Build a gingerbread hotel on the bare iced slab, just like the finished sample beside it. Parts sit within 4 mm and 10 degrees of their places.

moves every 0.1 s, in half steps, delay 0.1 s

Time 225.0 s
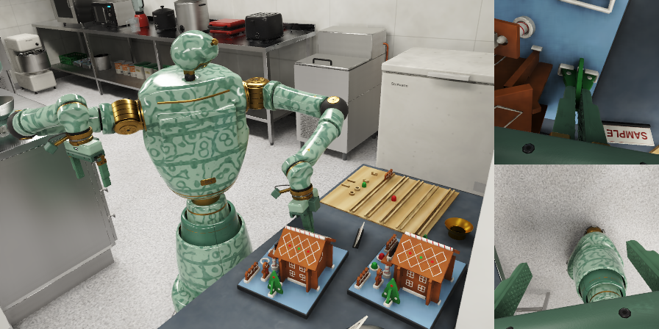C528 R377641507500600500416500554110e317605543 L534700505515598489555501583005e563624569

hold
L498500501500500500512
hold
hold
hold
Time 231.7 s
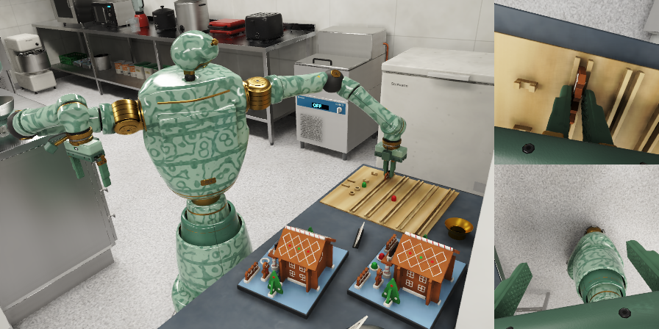C528 R377641507500600500416500554110e317605543 L626713605501600501574500433010e574621641

L498498501500500500497
hold
L500500500500500500497
hold
hold
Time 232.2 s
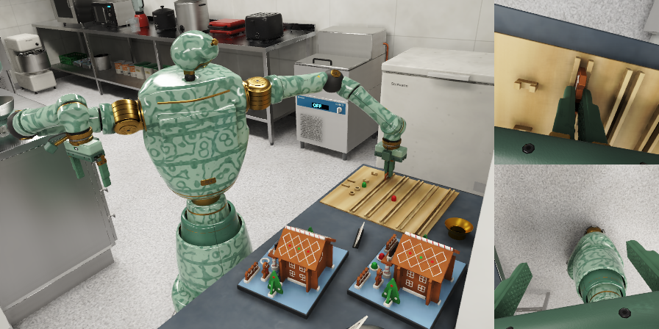C528 R377641507500600500416500554110e317605543 L626713606500600501574500433005e574621641

L500498500500500500506
hold
hold
L498500501499500498506
hold
hold
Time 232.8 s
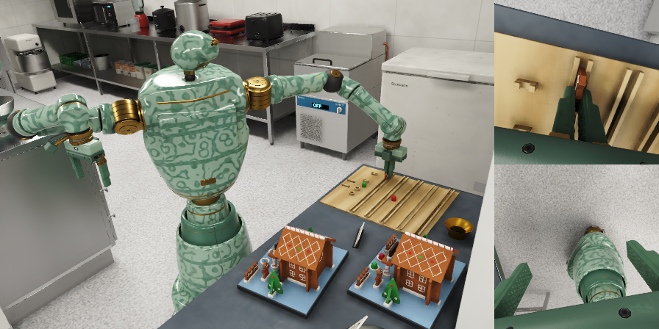C528 R377641507500600500416500554110e317605543 L626713605501600500574500433006e574621641

hold
L500482500
L497464499
L485446488
L467438475
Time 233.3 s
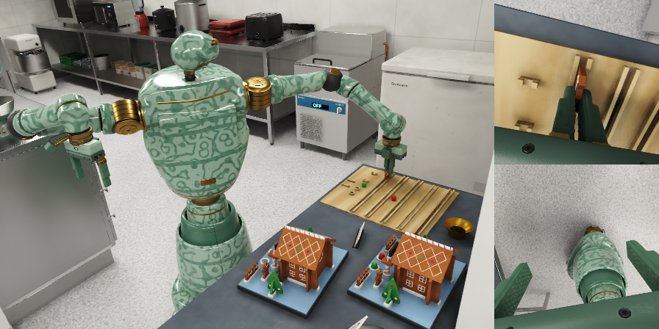C528 R377641507500600500416500554110e317605543 L626709605501600500574499433006e573620644

L445448454e491496525
L427462441499498503500e494500514
L419470434e499498503
L417472435501498502500e501498497
L417472435501496502500
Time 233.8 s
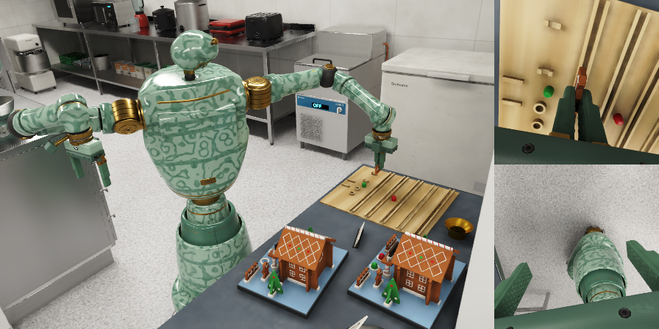C528 R377641507500600500416500554110e317605543 L610697593501600500575499434006e571618649

L416474433
L415474431499496503500
L415476431
L415486431498496501500
L415496431
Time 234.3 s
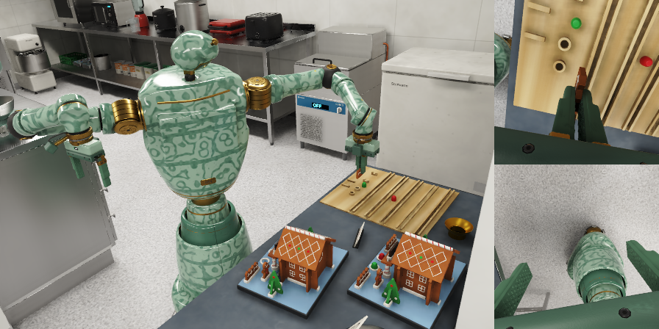C528 R377641507500600500416500554110e317605543 L588689575501600500577499436006e573618644

L416500433501496502500
L415498431501496502500
L416498433498496501500
L415500431498496501500e510510416
L416502433
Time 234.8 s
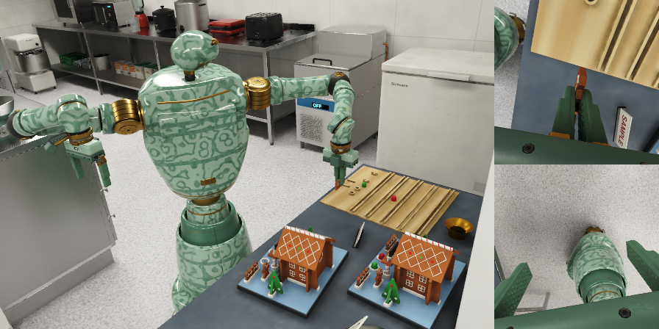C528 R377641507500600500416500554110e317605543 L565689556501600500579499439006e578622627

L418500432500496500500
L416506433
L416508433498496501500
L416512433498496501500
L418512432
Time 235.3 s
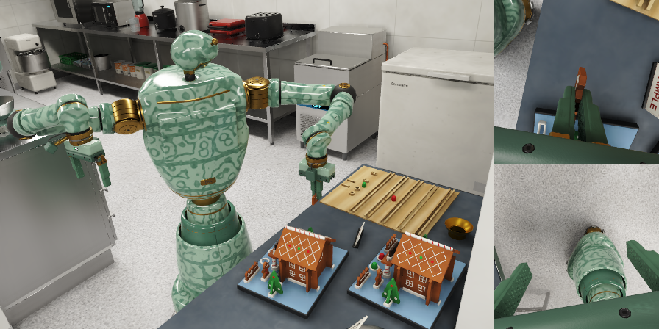C528 R377641507500600500416500554110e317605543 L542690537500600500581500442006e577625600

L416512433498498501500
L416512433498496501500
L422520437
L428530443
L450540460
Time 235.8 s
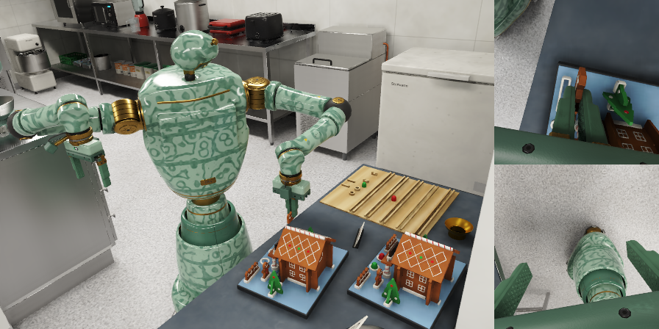C528 R377641507500600500416500554110e317605543 L520694519500600500583500444006e566629574

L476544481
L493528495
L500510500
hold
hold
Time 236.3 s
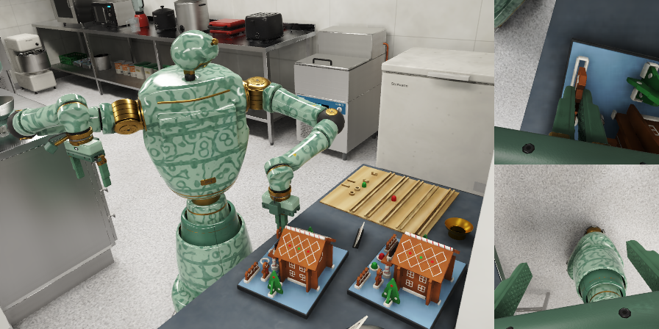C528 R377641507500600500416500554110e317605543 L512702513500600499583500444006e560634567

hold
hold
L501498502
hold
L501498502
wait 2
L501500502
L501504502500498500500
L500508500
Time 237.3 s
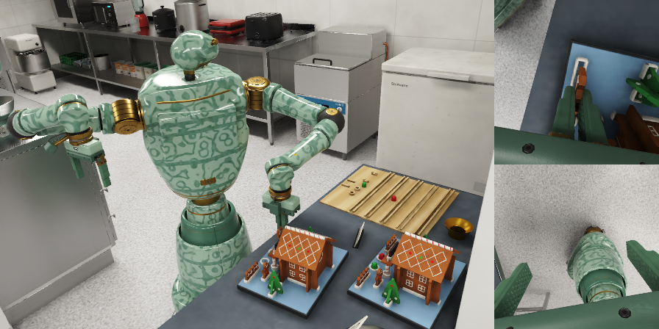C528 R377641507500600500416500554110e317605543 L513702514500600499583500444006e560634567

L500510500
L500510500
L500508500
L500508500
L498510501
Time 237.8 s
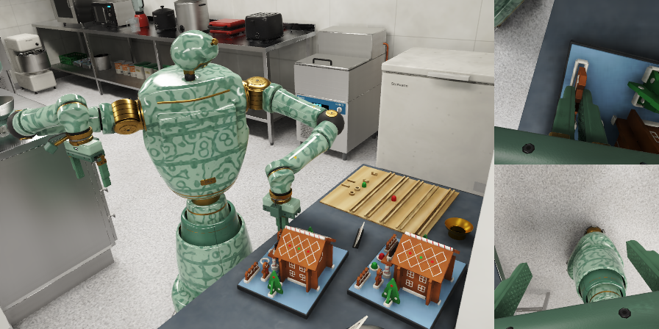C528 R377641507500600500416500554110e317605543 L513705514500600499584500445006e560635567

L498510501
L500510500
L500510500
L500510500
L501508502
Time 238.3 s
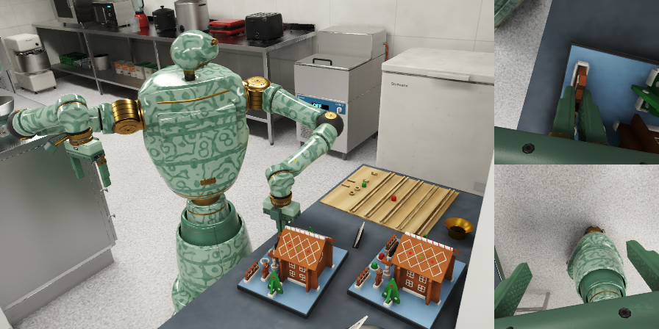C528 R377641507500600500416500554110e317605543 L513708513500600499583500445006e559637567

hold
hold
L498500501
hold
hold
hold
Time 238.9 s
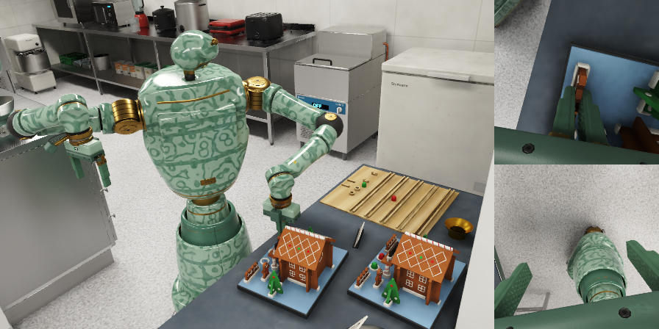C528 R377641507500600500416500554110e317605543 L513709514500600499583500445006e559638567

L500498500500500500511
hold
hold
hold
L501486502
L501462502
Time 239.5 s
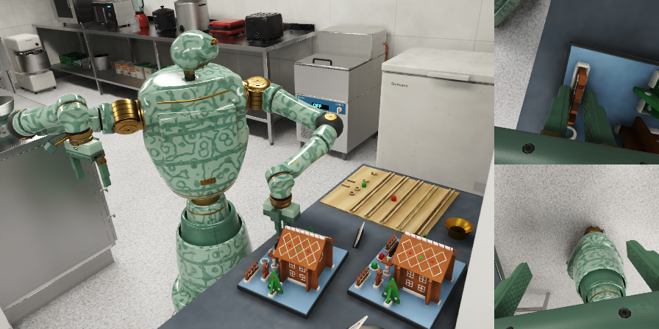C528 R377641507500600500416500554110e317605543 L513709513500600499583500445017e559638567

L510440511
L530428527
L552440548502498499500
L570468565
L580490576501496502500
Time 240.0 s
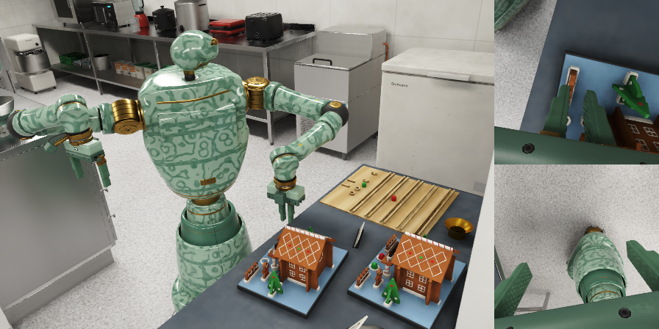C528 R377641507501600500416500554110e317605543 L519695519500600499584499445017e565629574

L582498579501496502500
L583498578502496499508
L581498578
L582498579502496499508
L583498578
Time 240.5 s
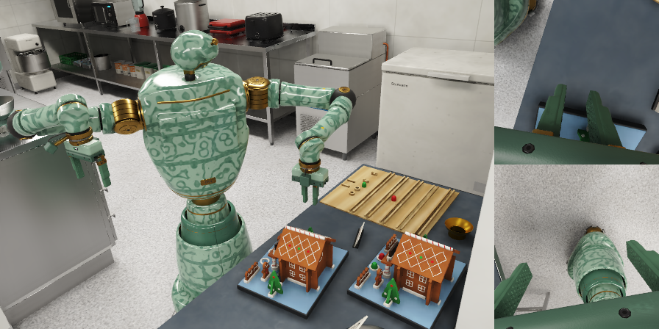C528 R377641507501600500416500554110e317605543 L541693539500600499585500448025e577626601

L583498577502496499500
L580500576502496499500
L580502576500496500500
L583506577500496500500
L581510578502496499500
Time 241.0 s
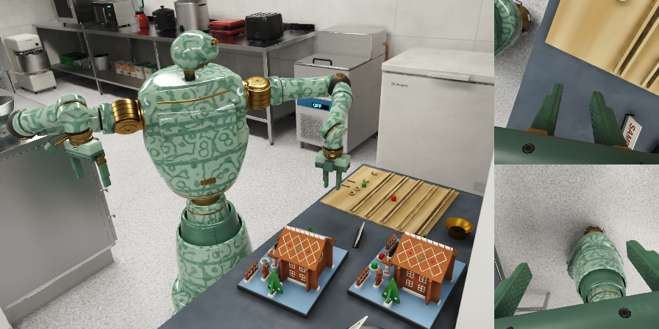C528 R377641507501600500416500554110e317605543 L563693560500600500587500451032e577622630

L580512576502496499500
L579512574e479490560
L582510575499496498500
L580516576
L576526573
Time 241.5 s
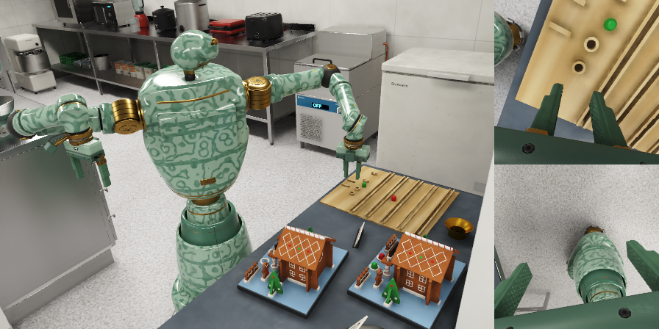C528 R377641507501600500416500554110e317605543 L585697581500600500589500454032e571617648

L558534556502498499500
L535544533
L516538514
L505518504
hold
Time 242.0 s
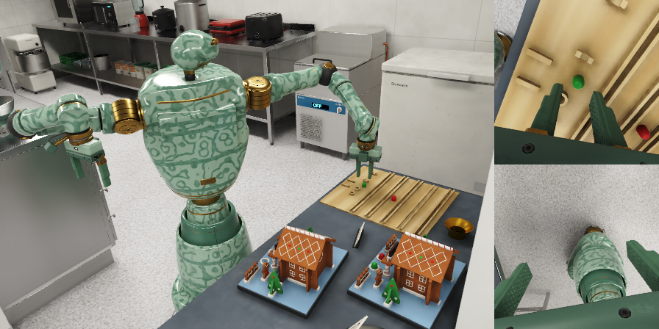C528 R377641507501600500416500554110e317605543 L598706593500600501589500455032e570617651

hold
hold
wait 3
L499500498
hold
hold
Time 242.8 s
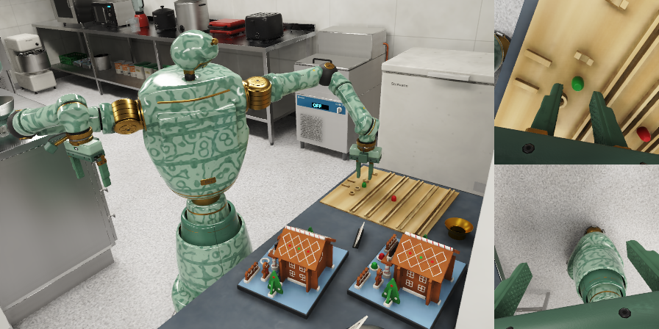C528 R377641507500600500416500554110e317605543 L598706593501600501589500455032e570617651

hold
L501510502498500501500
L501520502
L503526501
L503526501
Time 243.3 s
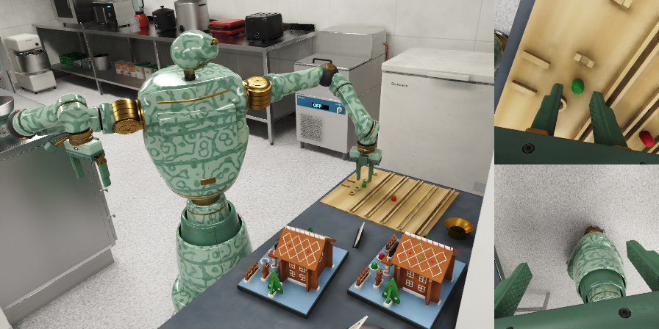C528 R377641507500600500416500554110e317605543 L598709593500600500589500455032e571617650

L500522500
L500516500
L498508501
hold
hold
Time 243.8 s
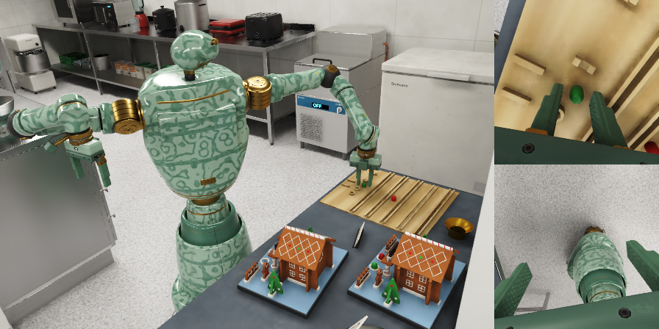C528 R377641507500600500416500554110e317605543 L599714593500600500589500455032e572618647

L501498502500502500497
hold
L500500500500500500497
Le498506505
L500500500500500500497
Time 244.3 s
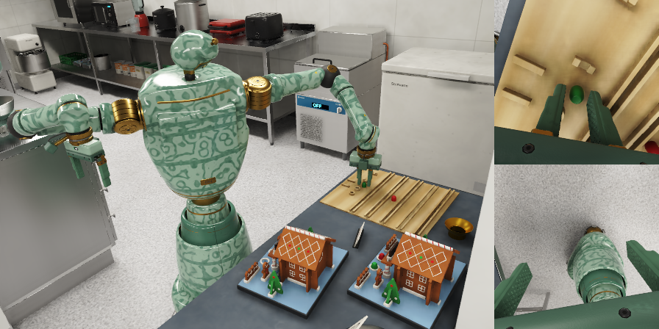C528 R377641507500600500416500554110e317605543 L599714593500600500589500455026e572618647

hold
L498498501500500500497
hold
L500500500499500498497
hold
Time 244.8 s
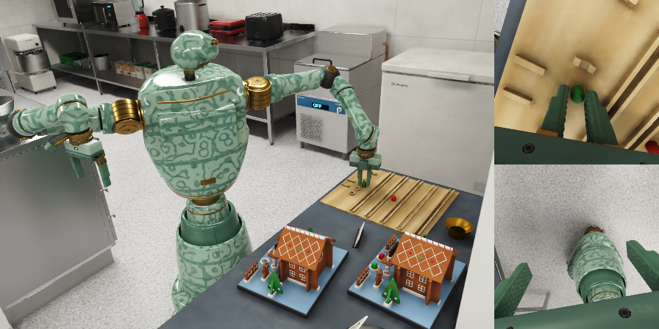C528 R377641507500600500416500554110e317605543 L598714593500600500589500454017e572619648

L501500502500500500497
hold
L500498500500500500497
hold
L498500501500500500497
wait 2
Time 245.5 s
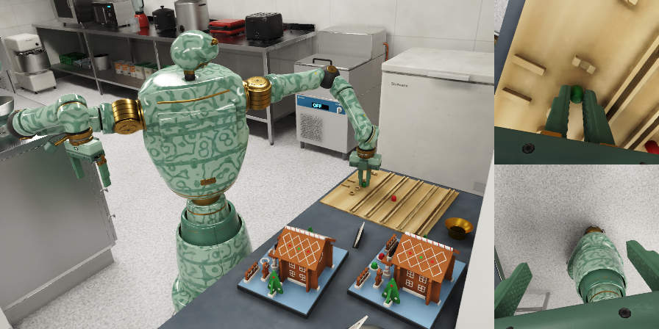C528 R377641507500600500416500554110e317605543 L598714593501600500589499454016e571619648

L500482500
L498464496
L484448481500496500500
L465442464500490500500
L447450446500484500500
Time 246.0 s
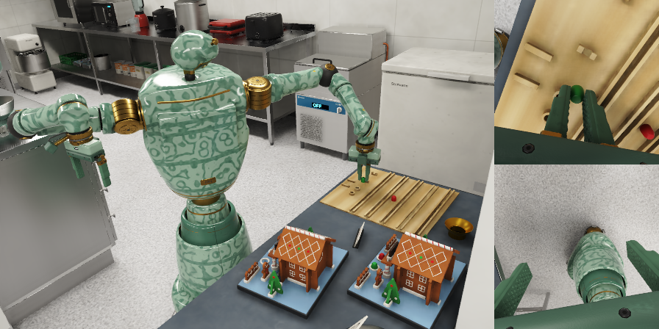C528 R377641507500600500416500554110e317605543 L596706591501600499590499457016e570618650

L434464433501480502500
L425470424501476502500
L424470422500474500500
L425470424500470500500
L427472425500468500500
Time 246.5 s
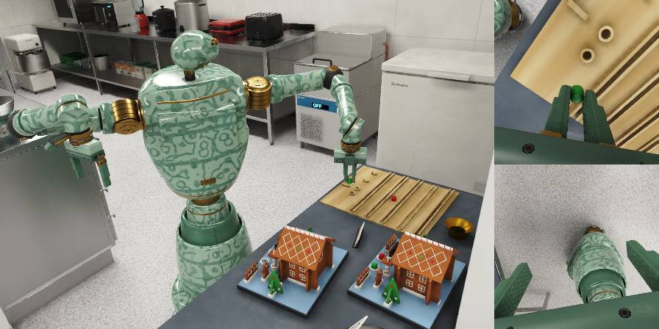C528 R377641507500600500416500554110e317605543 L578696572501600500597499476016e574618642

L426474423500466500500
L426478423499464503500
L424484422499462503500e511512409
L425492424500462500500
L426496423500462500500
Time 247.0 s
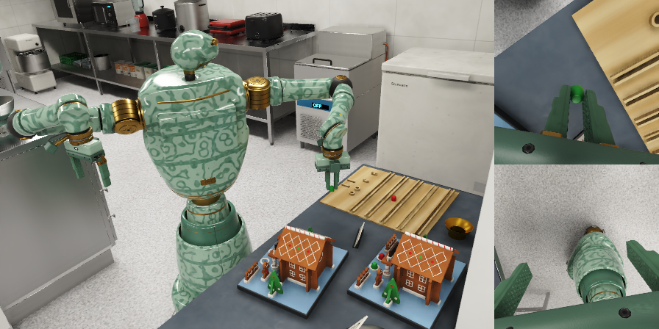C528 R377641507500600500416500554110e317605543 L557690551500600500600500509016e578623622

L427500425500462500500
L427498425498462501500
L426496426498462501500
L424496422498460501500
L424498422500462500500
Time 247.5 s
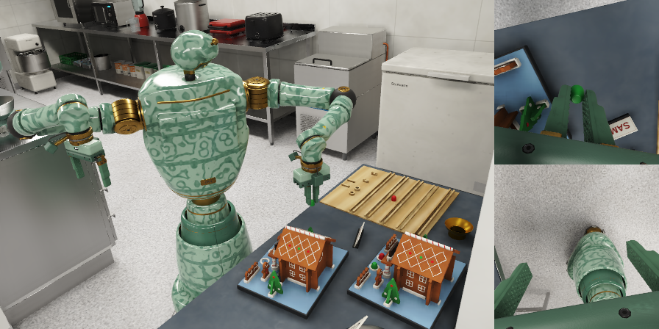C528 R377641507500600500416500554110e317605543 L537690530500600500590500543016e575625594

L424498422500464500500
L424496422498464501500
L424496422498466501500
L426500421498470501500
L426510421497472499500
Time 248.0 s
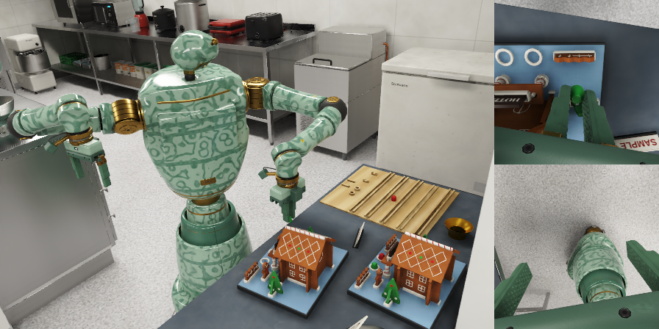C528 R377641507500600500416500554110e317605543 L516689508500600501571500570016e562624567

L426522423498474501500
L434542433498480501500
L445558443498484501500
L464562460498490501500
L484552481
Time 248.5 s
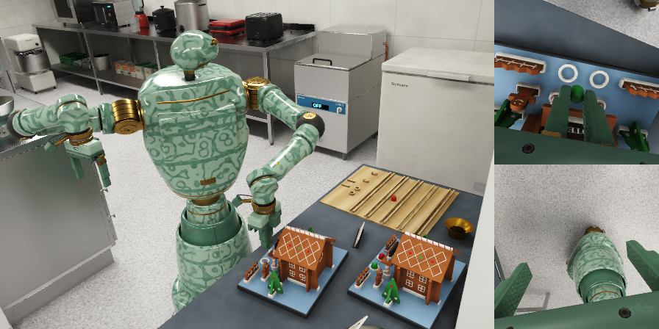C528 R377641507500600500416500554110e317605543 L498700490500600501556499583016e541629549

L497532495497500499500
hold
hold
hold
hold
hold
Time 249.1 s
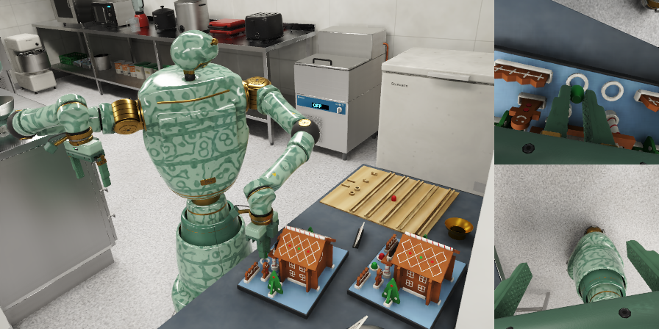C528 R377641507500600500416500554110e317605543 L497705489500600500555500583016e536634548

hold
L501498502
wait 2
L501500502
hold
L501504502
L498506501
L498508501
L498510501
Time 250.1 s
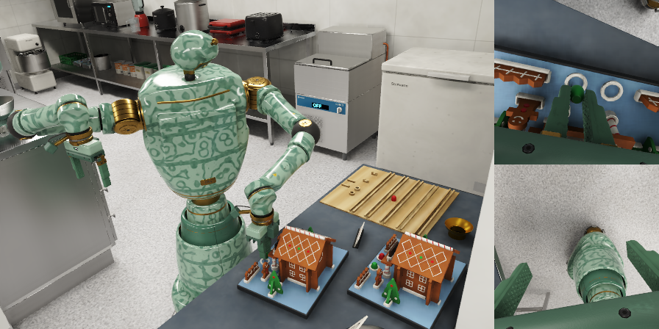C528 R377641507500600500416500554110e317605543 L498706489500600500555500583016e537634548

L498510501498498501500
L498508501
L501508502
L500508500
L500508500
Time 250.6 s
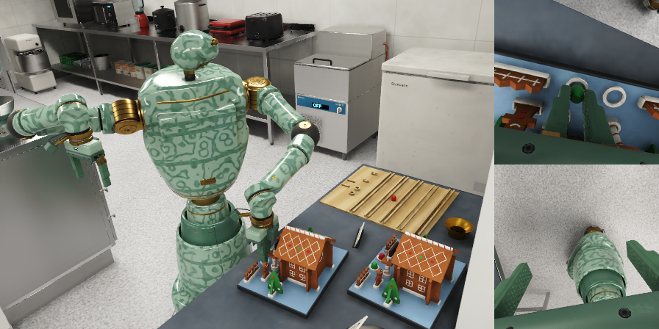C528 R377641507500600500416500554110e317605543 L497709489500600499555501584016e536636548

L498508501
L499506503
hold
hold
L501500502500500500512
